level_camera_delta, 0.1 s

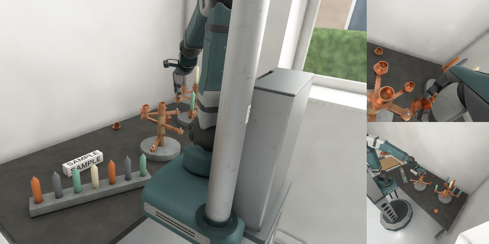R -4 316 1013, 0 100 0, -20 0 98, 12, tips 15 28 124, 15 65 126, 7 45 63. Base. Camera 1342, 3 40 92, 100 -7 0

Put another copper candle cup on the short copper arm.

R499506501500498499488t501511497i502488497m500499501 B500500500
